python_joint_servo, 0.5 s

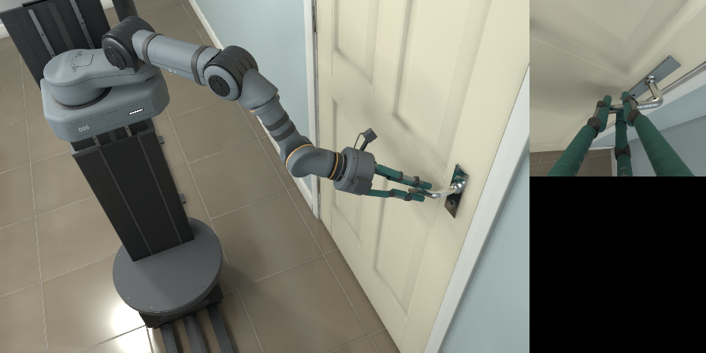R joints -73 36 81 67 126 47 -70, 576 657 211, 40 83 -39, 32 27 91, 25. Torso joints 873. Camera 1161 139 1128, -64 17 -75, 36 93 -10
arm.servo_j([-1.271, 0.632, 1.408, 1.174, 2.196, 0.815, -1.216])
arm.gripper.move(0.025)
torso.move(0.873)

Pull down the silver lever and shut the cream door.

arm.servo_j([-1.027, 0.341, 1.300, 1.201, 1.915, 0.685, -0.639])
arm.gripper.move(0.001)
